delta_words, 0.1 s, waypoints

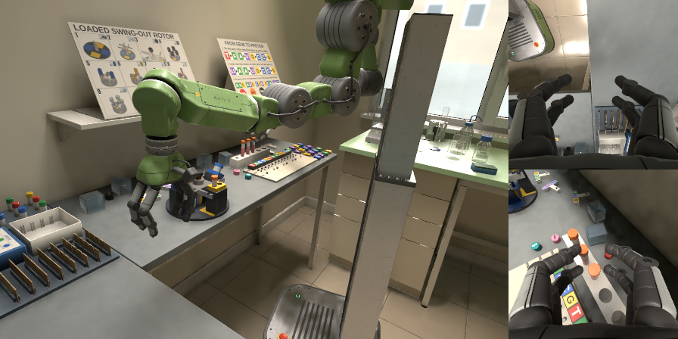R 19 389 1492, -70 64 -33, -43 0 90, 34, tips 19 -25 147, 18 25 147, -18 25 147, -18 -25 146. L -162 341 575, 1 100 0, -63 0 -78, 63, tips 18 39 146, 18 -40 146, -18 -40 147, -18 39 146. Base. Camera 527, 2 35 94, 100 -7 0

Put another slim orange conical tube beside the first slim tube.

R up 1 tipaway 0 close 6t500505500i500495500m500495500r500505500 L near 1 tipaway 0 open 1t500500500m500500500r500500500 B500500500
